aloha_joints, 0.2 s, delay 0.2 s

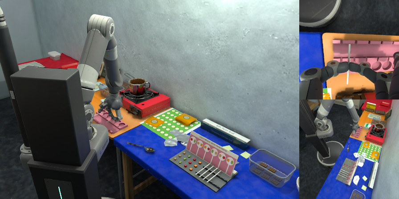R joints 18 30 16 127 -9 24 -61, 503 2 72, 8 11 -99, 60 78 14, 0, tips 0 -12 158, 30 114 166, 0 8 160, -30 113 166. Torso joints 631. Base. Camera -798 -481 917, 87 17 -46, 19 -98 -1
[0.319, 0.520, 0.276, 2.208, -0.149, 0.411, -1.059, 0.00, 0.000, -0.012, 0.158, 0.030, 0.114, 0.166, 0.000, 0.008, 0.160, -0.030, 0.113, 0.166, 0.631, 0.000, 0.000, 0.000]

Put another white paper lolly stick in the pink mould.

[0.125, 0.630, 0.221, 2.092, -0.159, 0.394, -0.910, 0.00, 0.000, -0.011, 0.157, 0.030, 0.114, 0.166, 0.000, 0.005, 0.159, -0.030, 0.113, 0.166, 0.631, 0.000, 0.000, 0.000]
